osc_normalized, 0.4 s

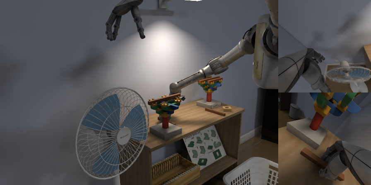R 625 -408 18, 0 0 -100, 58 81 1, 29, tips 15 28 134, 25 73 136, 7 73 136, -11 44 71. L 600 270 629, 0 0 -100, -100 0 0, 104, tips 9 10 133, 25 -112 135, 6 -113 135, -11 -113 131. Base. Camera 272 1029 629, 35 -90 -26, -94 -35 -5

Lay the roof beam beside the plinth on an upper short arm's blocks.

[0.000, 0.000, 0.000, 0.000, 0.000, 0.000, 0.69, 0.007, 0.040, 0.000, 0.000, -0.052, 0.000, 0.000, -0.048, 0.000, 0.000, 0.000, 0.000, 0.000, 0.000, 0.000, 0.000, 0.000, 0.000, -1.00, 0.000, 0.000, 0.000, 0.000, 0.000, 0.000, 0.000, 0.000, 0.000, 0.000, 0.000, 0.000, 0.000, 0.000, 0.000]
